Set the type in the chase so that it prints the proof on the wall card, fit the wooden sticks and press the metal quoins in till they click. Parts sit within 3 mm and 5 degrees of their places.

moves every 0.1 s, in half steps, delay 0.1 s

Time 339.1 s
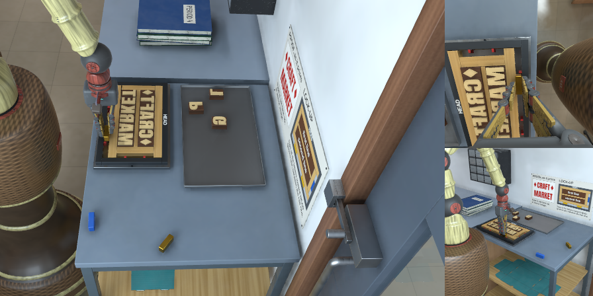C550 R440785498500600500400500492015e388624500

R497516499
R497518499
R497518499
R497518499
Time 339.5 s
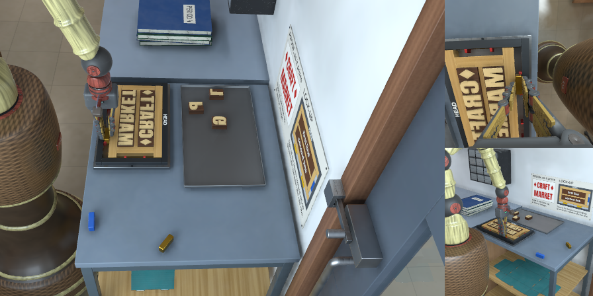C550 R440788498500600500400500492015e391626500

Re538508499
hold
hold
hold
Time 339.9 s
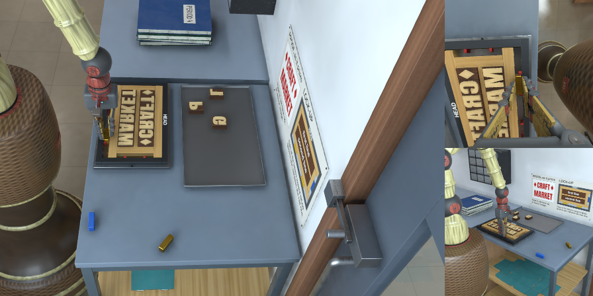C550 R440789498500600500400500492015e393626500

R499510498
R499504498
R499500498
R499496498
R499494498
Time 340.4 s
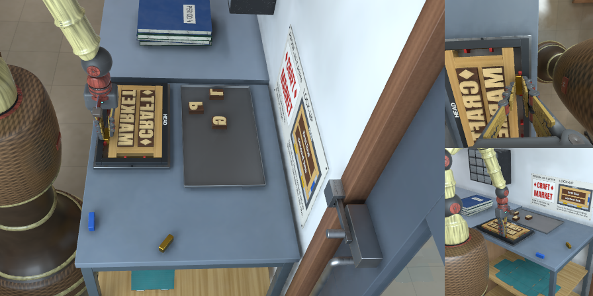C550 R440789498500600500400500492015e392626500

hold
hold
R499494498500500500516
hold
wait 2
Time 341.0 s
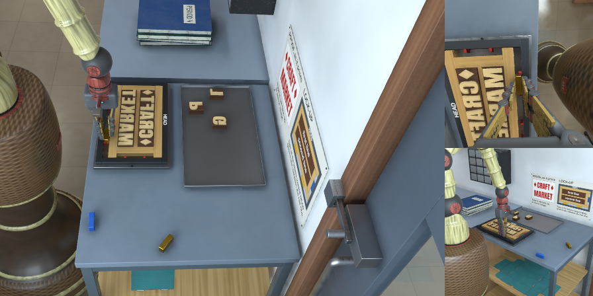C550 R440789498500600500400500492015e392625500

hold
hold
hold
hold
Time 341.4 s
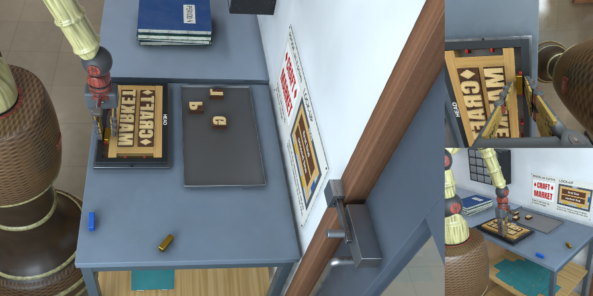C550 R440788498500600500400500492031e392625500

R497486499
R497466499
R504446488500504500500
R518438466500508500500
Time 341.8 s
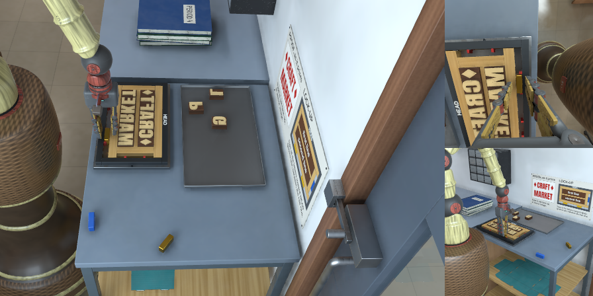C550 R440784498500600500400500492031e386622500

R536450436500514500500
R557474409500520500500
R568494393501524502500
R572498387501526502500
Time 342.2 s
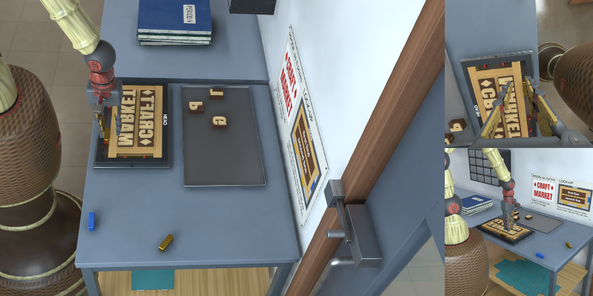C550 R447776487501600500400501501031e386621496

R567498386498526501500
R566496387497526499500
R566498389497526499500
R568498388497526499500
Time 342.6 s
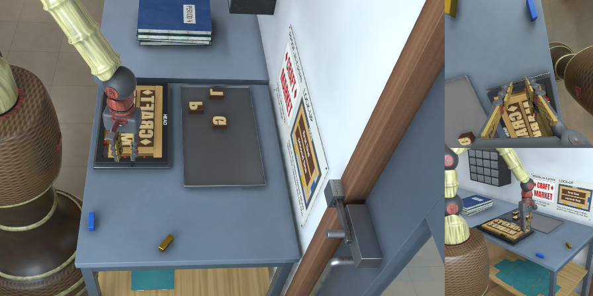C550 R461776464500600501402499519031e397626486

R570498388497526499500
R570498388497526499500
R569500390497526499500
R567500391497526499500
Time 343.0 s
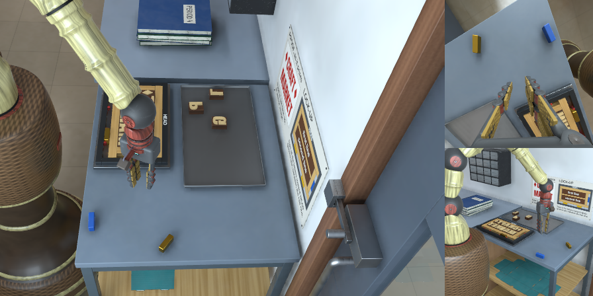C550 R476776441500600501407499537031e408633474

R563506397497522499500
R555518410497516499500
R544528429497510499500
R532532448
